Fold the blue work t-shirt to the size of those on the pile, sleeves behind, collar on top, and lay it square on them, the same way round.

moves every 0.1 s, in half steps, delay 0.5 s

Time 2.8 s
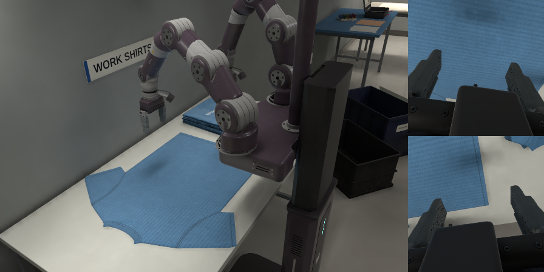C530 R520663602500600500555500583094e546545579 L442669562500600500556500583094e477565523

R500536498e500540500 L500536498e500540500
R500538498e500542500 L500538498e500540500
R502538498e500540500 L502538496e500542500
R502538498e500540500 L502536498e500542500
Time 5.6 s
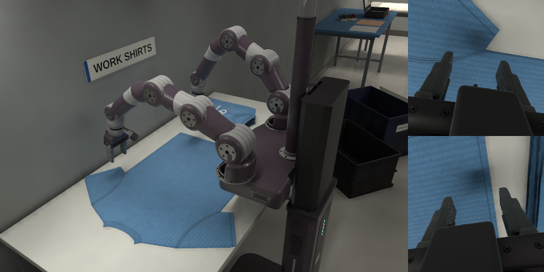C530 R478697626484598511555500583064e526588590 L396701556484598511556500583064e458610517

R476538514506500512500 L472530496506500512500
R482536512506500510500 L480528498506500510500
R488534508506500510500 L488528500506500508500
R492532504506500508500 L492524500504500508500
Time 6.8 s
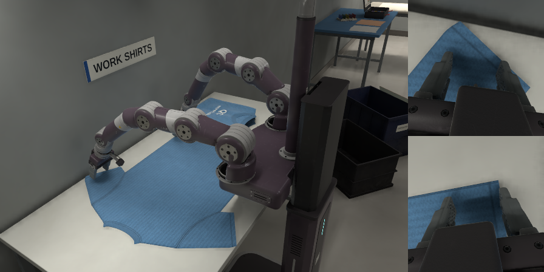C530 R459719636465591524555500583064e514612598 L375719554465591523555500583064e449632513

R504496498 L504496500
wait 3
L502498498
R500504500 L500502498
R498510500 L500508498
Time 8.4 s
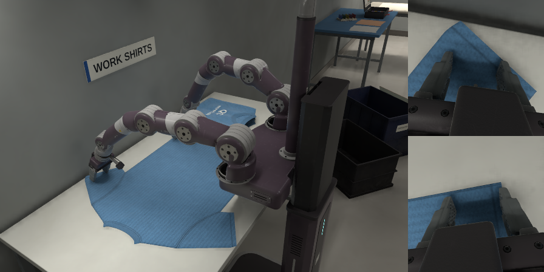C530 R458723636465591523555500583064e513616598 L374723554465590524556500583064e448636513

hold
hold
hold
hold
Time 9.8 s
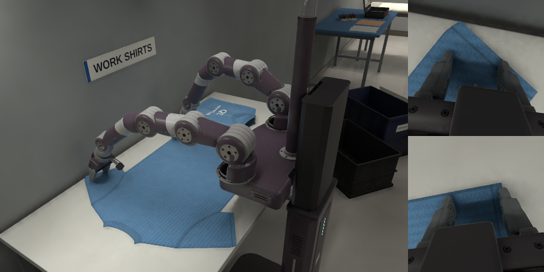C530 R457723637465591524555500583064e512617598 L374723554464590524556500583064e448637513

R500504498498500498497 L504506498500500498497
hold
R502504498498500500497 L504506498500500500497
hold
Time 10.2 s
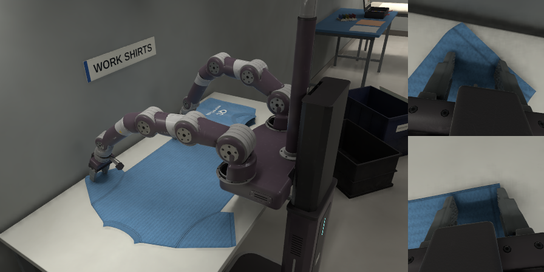C530 R457723637465591523555500583059e513617598 L374723554464590523556501583058e448637513

R502504496500500500497 L504508498500500498497
hold
R502506498500500500497 L504506498500500500497
hold
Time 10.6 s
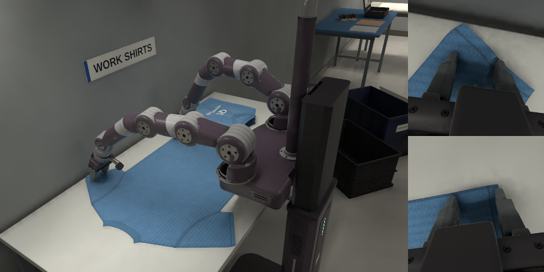C530 R457723637465591523555500583053e512617598 L374723554465590524556500583053e448637513

R502504498498500500497 L504508498498500498497
hold
R502506498498500500497 L506506498500500498497
hold
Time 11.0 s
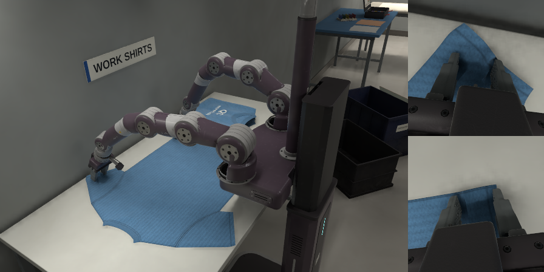C530 R457723637465591524555500583048e512617598 L374723554464590524556500583047e448637513

R502504498500500498497 L504506498500500500497
L504508498
R502504498498500500497 L504508498500500498497
hold
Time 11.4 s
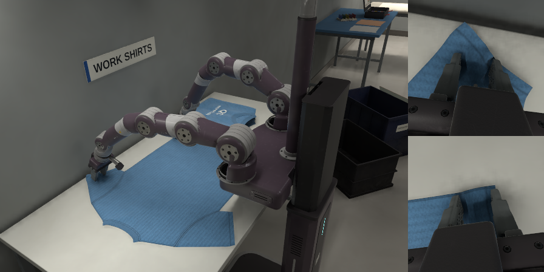C530 R457723637465591523555500583042e513617598 L374723554464590523556501583042e448638513

R502506498500500500497 L504506498498500500497
hold
R502504498500500500497 L504506498500500498497
hold
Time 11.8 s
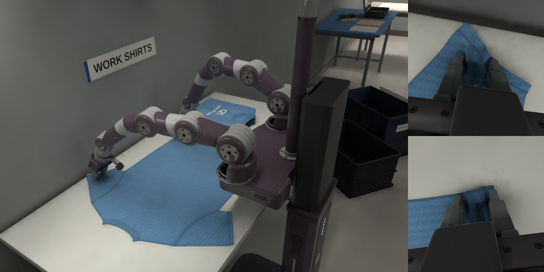C530 R457723637465591524555500583037e512617598 L374723554464590524556500583036e448637513

R502506498498500500497 L504508498500498500497
hold
R502504498500500498497 L504506498500500498497
hold
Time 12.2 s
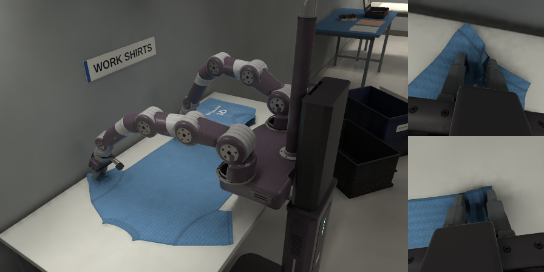C530 R457723637465591524555500583032e512617598 L374723554464590523556501583031e448637513

R502506498498500500497 L504508498500500500497
hold
R502504498500500500497 L504506498498500498497
hold
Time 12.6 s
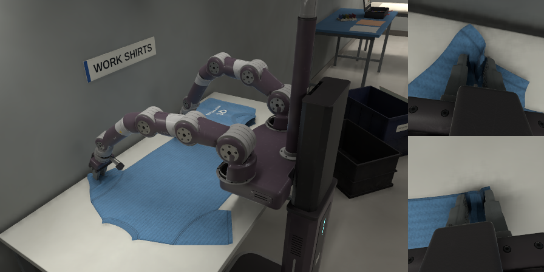C530 R457723637464591523555500583026e513617599 L374723554464590524555500583026e448637513

R502506498500500500497 L502506498500500500497
L504506498500500500500
R502504498498500498497 L504508498500500498497
hold
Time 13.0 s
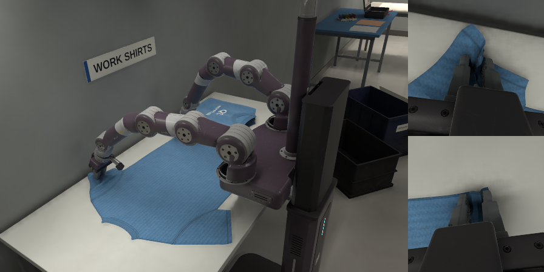C530 R457723637465591523555500583021e512617599 L374723554464590524556500583021e448637513

R502506498500500500497 L502506496500500500497
hold
R504504498500500500497 L504506498498500500497
hold
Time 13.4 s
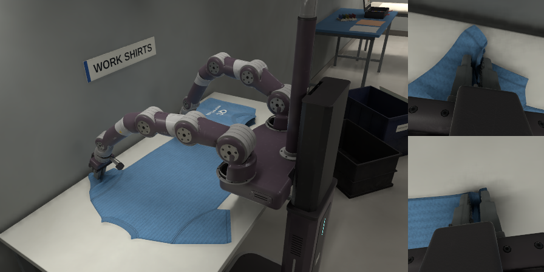C530 R457723637464590524555500583016e512617598 L374723554464590524556500583015e448637513

L504508498
hold
L504506498500500498500
hold
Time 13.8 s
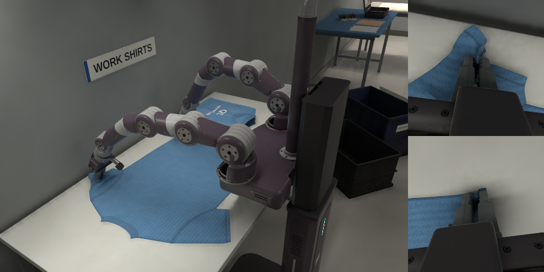C530 R457723637465591523555500583012e512617598 L374723554464590524556500583010e448637513

hold
R502506500
hold
hold
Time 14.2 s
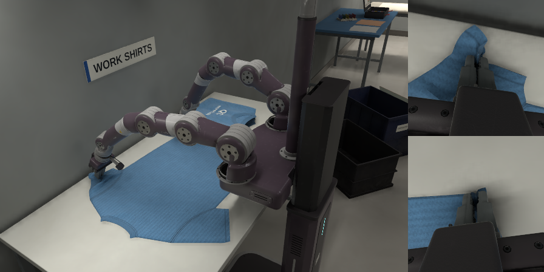C530 R457723637464590524555500583010e512617598 L374723554464590524556501583007e448637513

R504504498 L502508498
hold
hold
R502506500 L504506498
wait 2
R504504500
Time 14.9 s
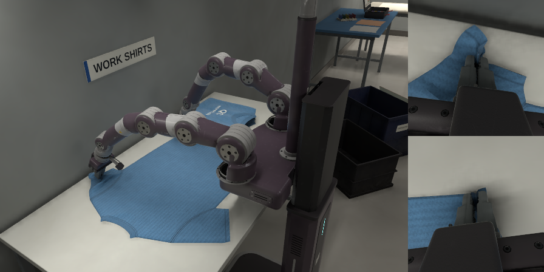C530 R457723637465591523555500583009e512617598 L374723554464590524556500583007e448637513

hold
L504508498
hold
R502506500
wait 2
R504506500500500498495
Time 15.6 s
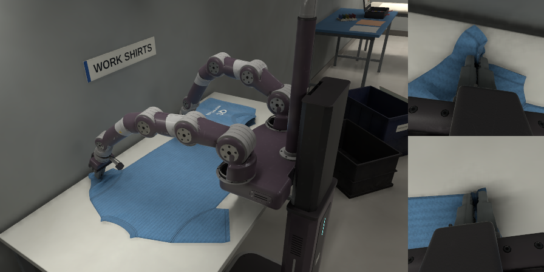C530 R457723637465591523555500583009e512617598 L374723554464590524556500583007e448637513

R504506500500500498495
hold
hold
hold
hold
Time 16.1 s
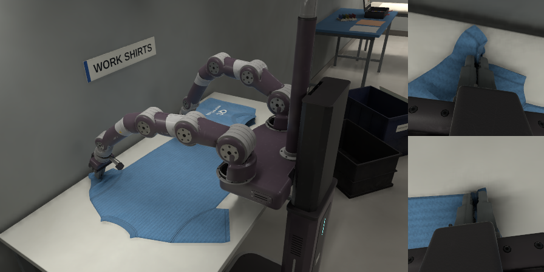C530 R457723637465591523555500583009e512617598 L374723554464590524556500583007e448637513

L504506498
R504502498 L506500496
R506498498 L508494494
R508494498e498490504 L510484492e500494498
R508490496500500502500 L512476492500500502500
R510486496 L516470490
R512484496 L518470488
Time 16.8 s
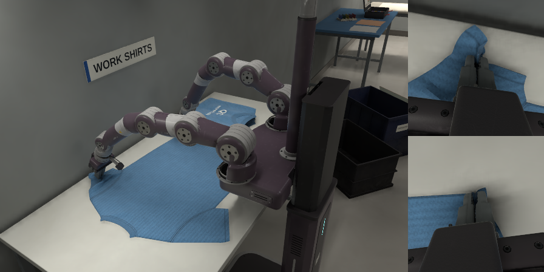C530 R457723637465591523555500583007e512617598 L374723554465590524556500583007e448637513

R512482494 L518466486
R512484494 L522466484500500500500
R512482494502500502500 L526464484502500502500
R516482492 L530464482
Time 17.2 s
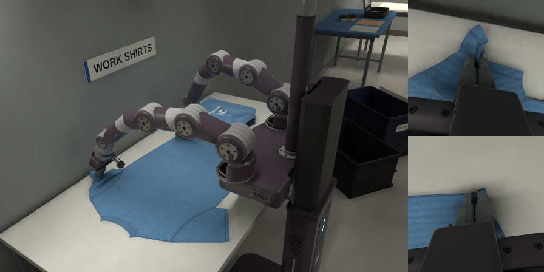C530 R458722636465591523555500583007e512615598 L376720553464590524556500583007e450633512

R518482490500500502500 L532462478500500502500
R520482490500500502500 L536464476
R522482488502500502500 L540466473500500500500
R524482488502500504500 L542466471502500502500
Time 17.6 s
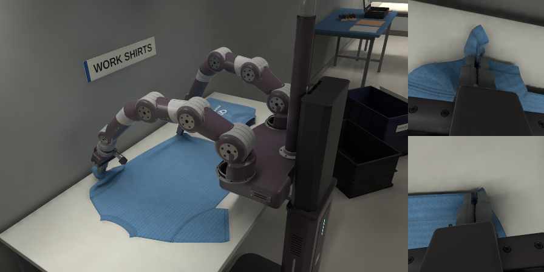C530 R460719635464590524556500583007e514611597 L380713550464590524556500583007e452622510

R524484486 L544470469
R526486486502500502500 L548472467500500502500
R526490486502500502500 L550476467502500502500
R526490486502500502500 L550480465502500502500
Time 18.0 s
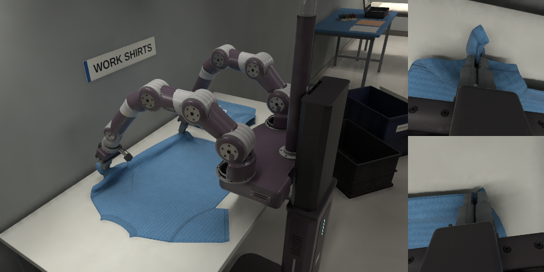C530 R463715633463590525556500583007e517608595 L387705545462589525556500583007e456610508

R526490484502500502500 L550484465e534472480
R526492484502500504500 L552488465502500502500
R526494486 L552494465502500502500
R526494486502500502500 L552496465500500502500
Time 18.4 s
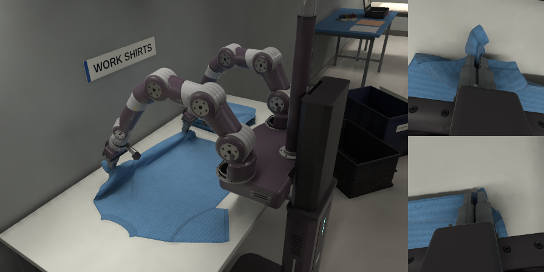C530 R468712630461588526556500583007e524606590 L397699539460588526556500583007e463599503

R524498486502500502500 L548500467500500502500
R522500488 L546502469502500502500
R522502488500500502500 L544506469
R522502488502500504500 L540508471500500502500
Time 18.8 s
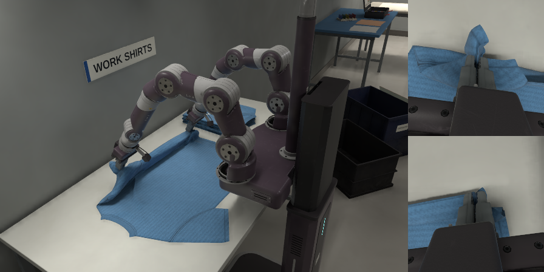C530 R473710627459587527556500583007e532606585 L406696533459587527555500583007e473594497

R520502488 L538510475e534508482
R516502490 L534510478502500502500e522500488
R512504492500500502500e504504496 L528510480e508492492
R510504492502500502500e508500496 L526510482e500488496
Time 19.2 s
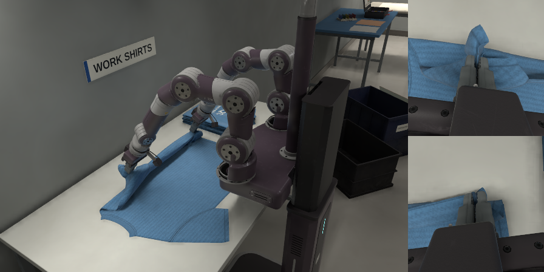C530 R478710624458586528556500583007e538607581 L417696526457586529555500583007e485596491

R510502494e506500498 L522508486e498490498
R510500496502500502500e502496500 L518508488e498494500
L510502492e498496500
L504500496e500500500
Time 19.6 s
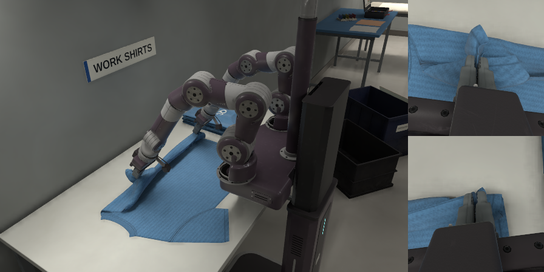C530 R482710621456585529556500583007e543609577 L426699520455584530555500583007e493597486

Le500502500
hold
hold
hold
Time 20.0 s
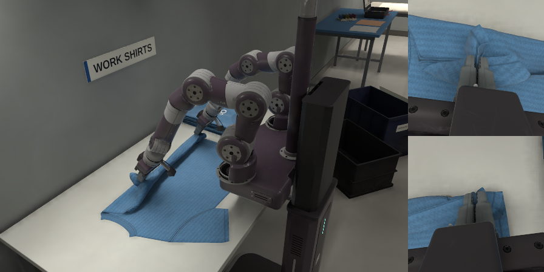C530 R484711620455584530556500583007e544609576 L430701517455584530555500583007e493596486

hold
R500496500 L498490502
R498492502 L494482504
R498488504 L492476506
R496486504 L488470510
R494486504 L484468512
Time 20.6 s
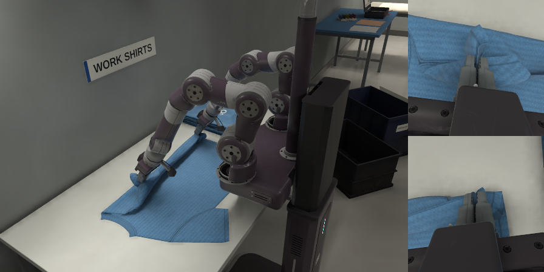C530 R484711620455584530556500583007e544609576 L430701517455584530555500583007e493596486

R492484506 L480468512
R490484506 L478468514
R490486506 L476468518
R490486508 L472470518
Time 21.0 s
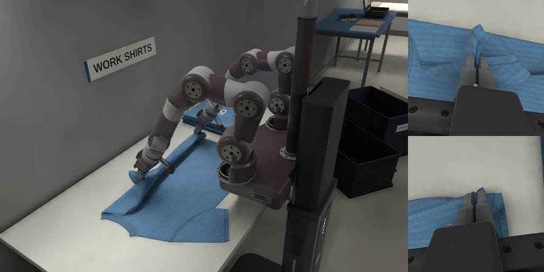C530 R483710620455584530556500583007e544608577 L429698518455584530555500583007e492593486

R490488508500498498500 L472472518
R490488508 L472476520
R490490508 L470478520
R490492508 L472482518
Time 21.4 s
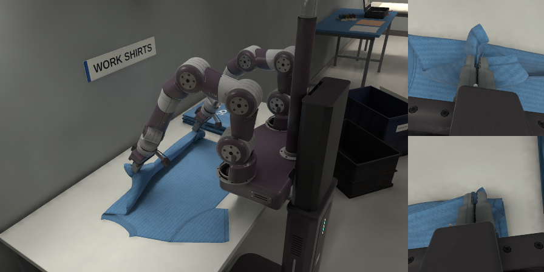C530 R481707622455584530556500583007e542605578 L424691521456585530555500583007e488586489

R490492506 L476484516
R494494504 L478486514
R496496504 L482490510
L492494506
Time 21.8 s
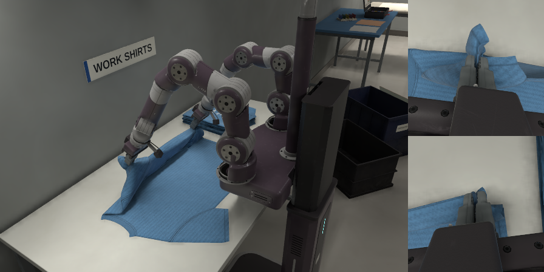C530 R478704623456585529555500583007e539602580 L418685526456585530555500583007e482581492

hold
R502496500
hold
hold
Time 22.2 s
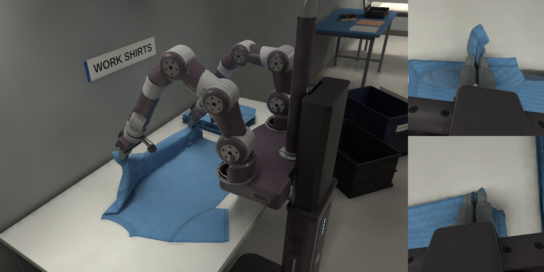C530 R476703625456585530555500583007e536600582 L413683529456585530555500583007e477579495

hold
hold
hold
hold
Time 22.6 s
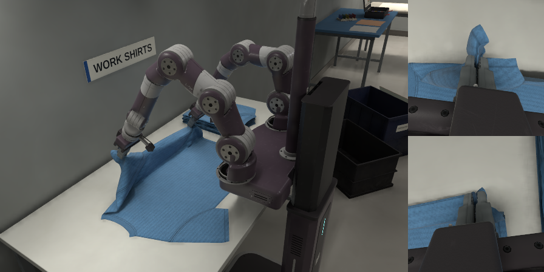C530 R476703625456585530555500583007e536600582 L411682531456585530555500583007e476579496

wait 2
R504498498498500500500 L508498494
R508498496 L514498490498500500500
R512500494 L518498486
R512500492500500498500 L524500484
R514500490 L526502482498500498500
R514500490 L528504480
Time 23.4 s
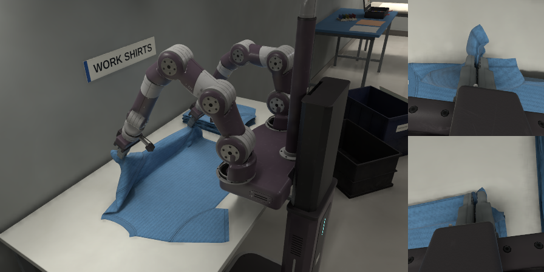C530 R476703625456585530555500583007e536600582 L411682530456585530555500583007e476579495

R514502492498500498500 L530506480
R516502492 L534508478500500498500
R518504490 L536510476498502496500e512498490
R518506488500500498500 L536512476e510496492
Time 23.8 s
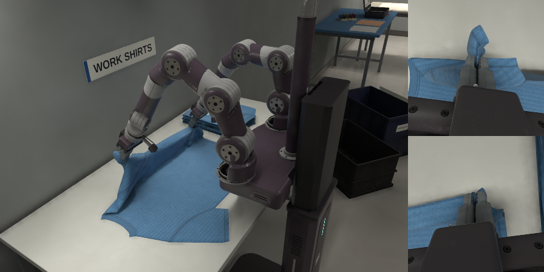C530 R477703625456585529555500583007e537600582 L414682528456585529555500583007e480579494

R516506490498500498500 L534516476498500498500
R516508490498500498500 L534520476
R518508490498500498500 L536520476498500498500
R518508490 L536522476
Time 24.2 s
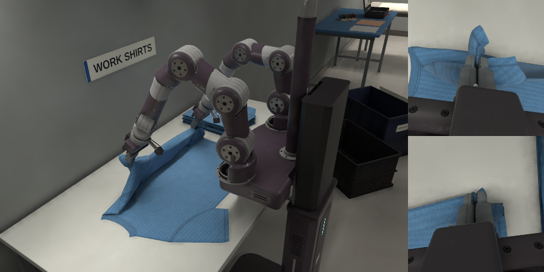C530 R480704622457586528555500583007e538599581 L421684524457586529555500583007e484579491

R516512490500500498500 L534526478498500496500
R516512490500502496500 L532528480
R514514492498502496500 L528528480498500498500
R514514492498500498500 L526530480496500498500
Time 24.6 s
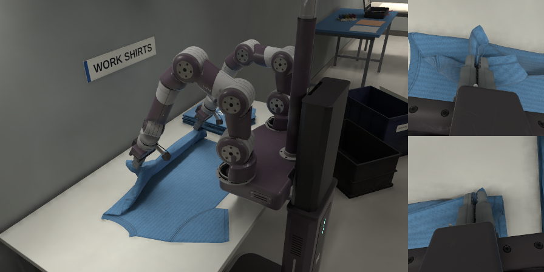C530 R484706620458587527555500583007e540600579 L428687518458586528556500583007e488580488

R514514492 L524530482
R512512494498500498500 L524530484498500498500e502520498
R510512494 L522530486e490514500
R508514496500500498500 L516532488498500498500
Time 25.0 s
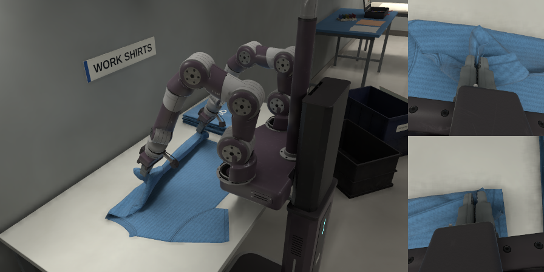C530 R487708618460588527556500583007e542601578 L435693514460588527556500583007e492584486

R506512496500500498500 L514530490498500498500
R506510496 L514526490498500498500
R506510498 L512522492
R506510498498500498500 L508520494
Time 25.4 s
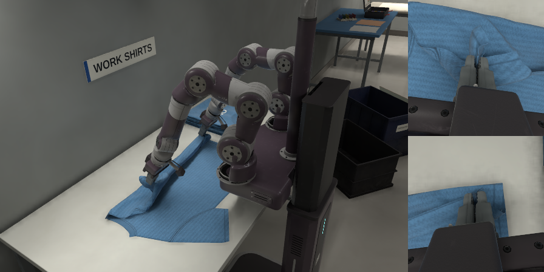C530 R490711616462589525556501583007e542603578 L441700510461589526556500583007e495589484

R504508498 L506518494
R504506500 L504514496498500498500
hold
L502500498500500500500
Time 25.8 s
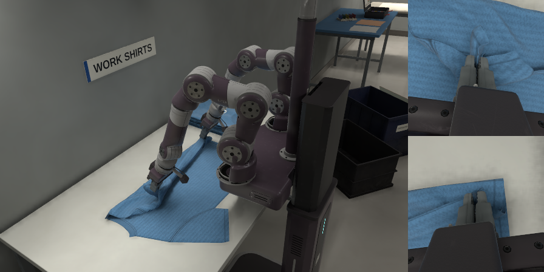C530 R491715615463589525556500583007e542605578 L444707508463589525556500583007e494593484

hold
hold
hold
hold
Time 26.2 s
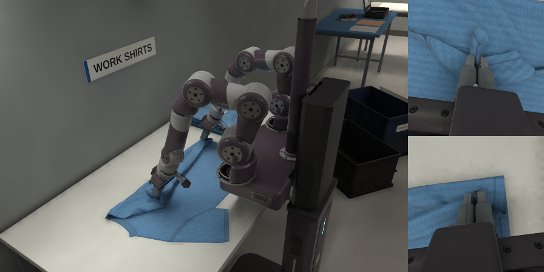C530 R491717615464590524556501583007e542607579 L445712507464590524556500583007e493597484

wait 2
R500496500 L500490500
R500492500 L498482502
R498488502 L494476502
R498486502 L492474504
R496486502 L492472506
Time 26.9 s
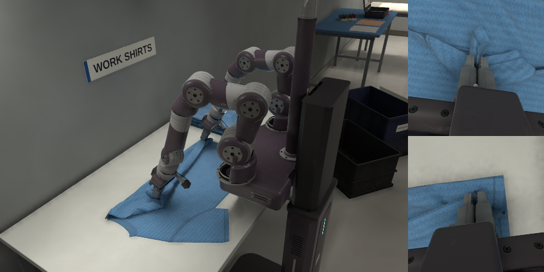C530 R491717615463590524556501583007e542607579 L445712507464590524556500583007e493597484

R496484504 L490468506
R494484504 L486466508
R492484506 L482466510
R490482508 L478464512
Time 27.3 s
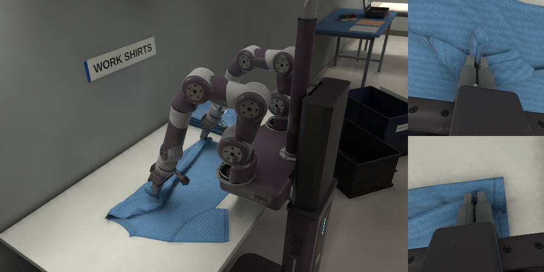C530 R491715615463590524556501583007e542605579 L444708508463590524556500583007e493594485

R490482508 L474464516
R488482508 L470466518
R486484510 L468466520
R482484512 L462468525
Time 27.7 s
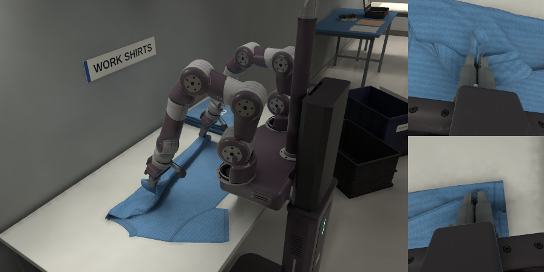C530 R489712616463590524556501583007e540602579 L441701510464590524556500583007e492588485

R480486512 L458470527
R478488514 L454472529
R478488514 L450474531
R482492512 L454480529
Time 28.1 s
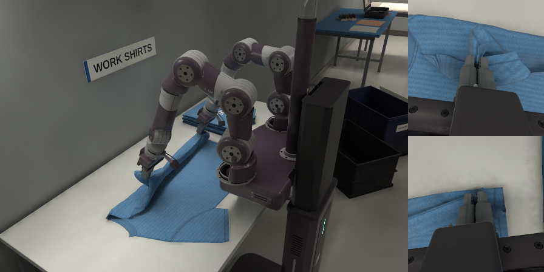C530 R486708618463590524556501583007e538599581 L435694514464590524556500583007e487582488

R486496510 L462486525
R486494510 L464486522
R484496512500500498500 L460488525e482512512
R478498516 L446490533
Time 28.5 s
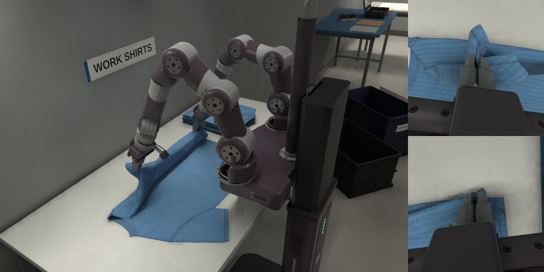C530 R482706621464590524556501583007e533596584 L425688520464590524556500583007e480577492

R474504516 L437496539
R470500518 L431500541
R474506518 L439512539
R474506518 L442516537
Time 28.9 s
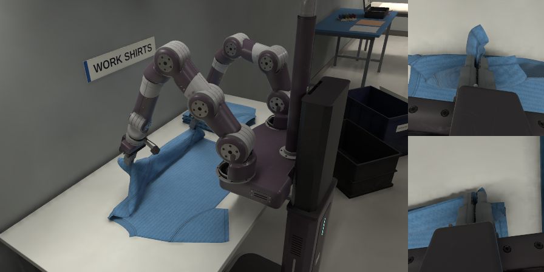C530 R478704624464590524556501583007e529595587 L417686525464590524556500583007e474576496

R478508516 L452518531
R484508510 L464516522500500500500
R488504508 L474514518
R490506506 L476514516
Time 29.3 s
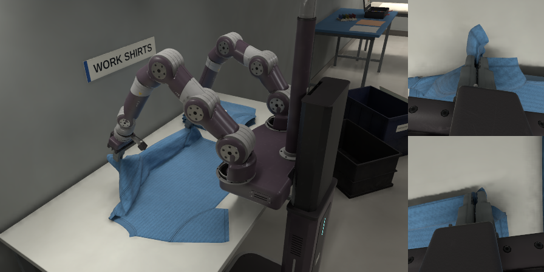C530 R472705627465591523556500583007e523595591 L406687533465590524556500583007e468583499

R488510510500500498500 L470522520
R484514512e488524506 L462532525e474556518
R482518514e490530506 L460538525e474566516
R484516514 L464542522
